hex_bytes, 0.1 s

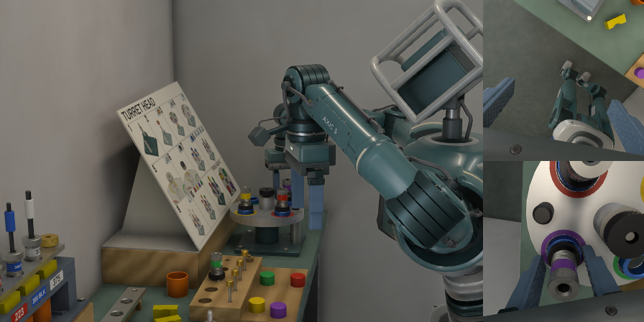R 115 560 1989, 1 100 2, -98 1 -20, 45. L 102 377 1234, 0 100 0, -16 0 99, 110. Base. Camera 1670, 0 23 97, 100 1 0

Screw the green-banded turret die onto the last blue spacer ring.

7FC7FD788800800800983800800800800800800000800800800
